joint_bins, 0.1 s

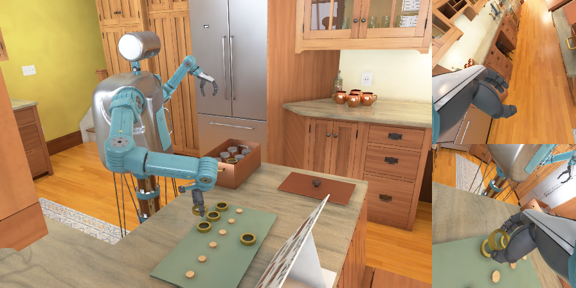R joints 13 74 -20 83 111 -91 -109, 308 -464 108, 0 0 -100, -25 97 0, 48, tips 15 15 124, 24 79 125, 6 78 125. L joints -8 61 50 128 69 -102 20, 326 474 323, 0 0 -100, -99 -15 0, 44, tips 15 -18 124, 24 -76 125, 6 -76 126. Torso joints 456. Base. Camera 408 -1462 735, -3 93 -36, 100 1 -5

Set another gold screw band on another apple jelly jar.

134 126 128 141 127 134 150 88 128 128 128 128 128 128 128 128 128 128 128 128 128 128 128 128 116 128 128 128 128 128 128 128 128 128 128 128 128 128
